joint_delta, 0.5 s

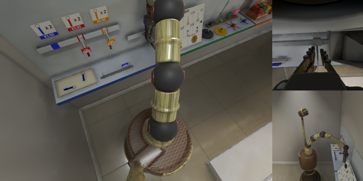R joints 36 39 11 67 0 62 -25, 621 -435 141, 1 0 -100, -20 -98 0, 20. Torso joints 155. Base. Camera 28 148 827, 35 -27 -89, -61 -79 0

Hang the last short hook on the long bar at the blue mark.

R500500500500500500500480
